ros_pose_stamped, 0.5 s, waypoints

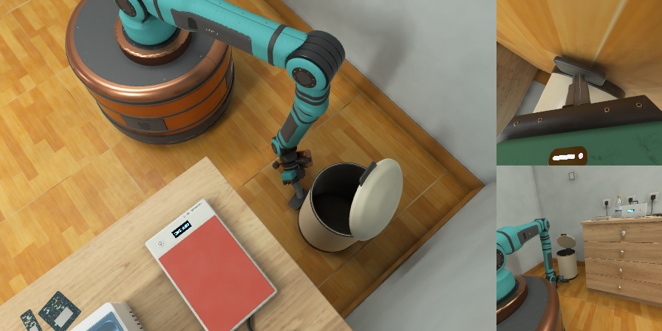R 759 122 35, 78 -23 -59, -16 82 -54, 0. Camera 973 -307 1491, -29 22 -93, 63 78 -1
pose: {position: {x: 0.7587, y: 0.1221, z: 0.0346}, orientation: {x: -0.197, y: 0.869, z: -0.224, w: 0.396}}
gripper: {position: 0.0000}

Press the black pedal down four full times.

pose: {position: {x: 0.7585, y: 0.1210, z: 0.0233}, orientation: {x: -0.199, y: 0.869, z: -0.226, w: 0.392}}
gripper: {position: 0.0001}
